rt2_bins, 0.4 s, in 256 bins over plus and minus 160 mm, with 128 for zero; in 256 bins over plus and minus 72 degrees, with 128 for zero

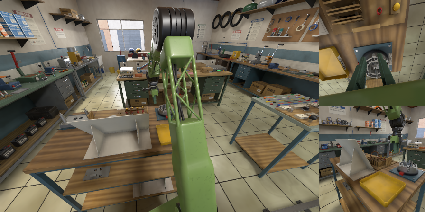R 803 -105 139, 0 -4 -100, 99 -12 0, 29. Base. Head -22 32. Camera 23 161 623, 78 -31 -54, -37 -93 0

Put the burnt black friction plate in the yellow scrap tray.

0 125 108 88 128 128 120 183 128 128 128 128 128
